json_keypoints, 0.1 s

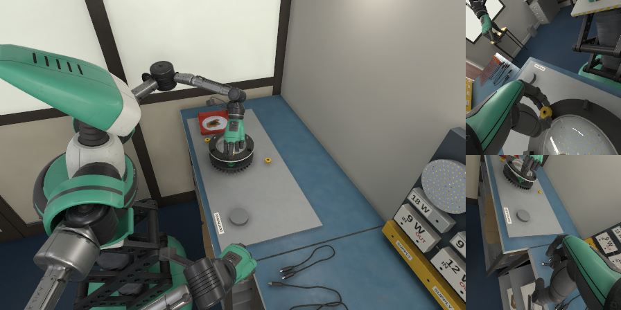R 362 -381 955, 1 0 -100, 71 70 1, 30, tips 16 16 107, 16 78 107, 6 43 74, -10 40 66, -21 39 60. L 492 104 906, 1 0 -100, 41 91 1, 18, tips 15 -32 124, 24 -64 125, 7 -65 125, -10 -43 56, -22 -42 51. Base. Camera 296 -664 1605, 19 72 -67, 96 -27 -1
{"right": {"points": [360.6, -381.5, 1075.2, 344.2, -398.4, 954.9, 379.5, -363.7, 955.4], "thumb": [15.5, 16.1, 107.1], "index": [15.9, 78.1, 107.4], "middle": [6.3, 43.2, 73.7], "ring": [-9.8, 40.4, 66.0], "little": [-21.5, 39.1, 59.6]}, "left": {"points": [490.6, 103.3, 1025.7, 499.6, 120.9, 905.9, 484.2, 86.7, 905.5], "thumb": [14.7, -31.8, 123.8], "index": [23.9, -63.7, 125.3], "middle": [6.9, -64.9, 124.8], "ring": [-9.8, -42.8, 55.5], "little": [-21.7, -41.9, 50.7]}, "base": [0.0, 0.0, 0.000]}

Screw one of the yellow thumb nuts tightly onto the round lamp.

{"right": {"points": [361.0, -381.0, 1075.2, 344.4, -398.1, 954.9, 379.9, -363.1, 955.4], "thumb": [15.6, 15.2, 108.0], "index": [15.7, 78.6, 107.6], "middle": [6.3, 43.2, 73.8], "little": [-21.3, 39.1, 59.7]}, "left": {"points": [493.3, 102.5, 1023.8, 503.0, 110.3, 903.9, 484.2, 96.8, 903.8], "thumb": [14.3, -42.1, 120.9], "index": [22.4, -56.0, 123.2], "middle": [6.7, -55.8, 121.4], "ring": [-10.1, -42.2, 55.9], "little": [-21.3, -41.9, 50.7]}, "base": [0.1, 0.1, 0.000]}
